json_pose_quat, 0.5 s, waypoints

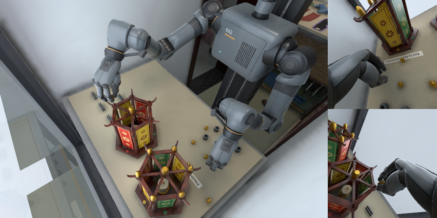R 710 -89 261, 9 6 -99, 91 41 11, 8, tips 17 33 124, 24 57 125, 6 59 125, -14 43 56. L 500 274 85, -1 -1 -100, -90 -43 1, 13, tips 16 -32 123, 25 -62 124, 6 -62 125, -13 -40 66. Base. Camera 827 353 748, -39 -47 -79, -80 60 4
{"right": {"position": [0.710, -0.089, 0.261], "rotation": [0.023, 0.541, 0.839, 0.048], "gripper": 0.008, "thumb": [0.017, 0.033, 0.124], "index": [0.024, 0.057, 0.125], "middle": [0.006, 0.059, 0.125], "ring": [-0.014, 0.043, 0.056]}, "left": {"position": [0.500, 0.274, 0.085], "rotation": [0.005, 0.845, -0.535, 0.000], "gripper": 0.013, "thumb": [0.016, -0.032, 0.123], "index": [0.025, -0.062, 0.124], "middle": [0.006, -0.062, 0.125], "ring": [-0.013, -0.040, 0.066]}, "base": [0.000, 0.000, 0.000]}

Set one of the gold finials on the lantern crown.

{"right": {"position": [0.709, -0.087, 0.251], "rotation": [0.023, 0.534, 0.844, 0.049], "gripper": 0.000, "thumb": [0.018, 0.046, 0.120], "index": [0.024, 0.051, 0.123], "middle": [0.006, 0.052, 0.123], "ring": [-0.013, 0.043, 0.056]}, "left": {"position": [0.500, 0.273, 0.085], "thumb": [0.017, -0.032, 0.123], "index": [0.025, -0.061, 0.124], "middle": [0.006, -0.062, 0.124], "ring": [-0.013, -0.040, 0.067]}, "base": [0.000, 0.000, -0.001]}
